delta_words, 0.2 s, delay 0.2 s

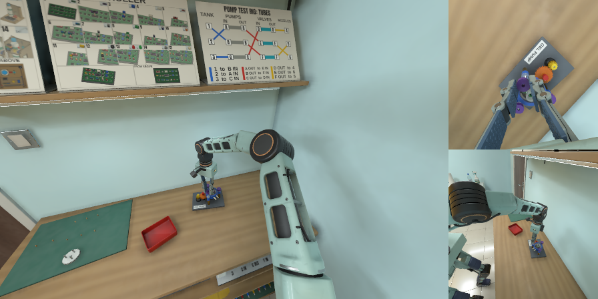R -89 620 591, 0 100 0, -91 0 41, 23. Base. Camera 1536, 0 52 85, 100 0 0

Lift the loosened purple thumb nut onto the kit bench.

R right 11 down 2 near 21 cw 46 close 23 B500500500
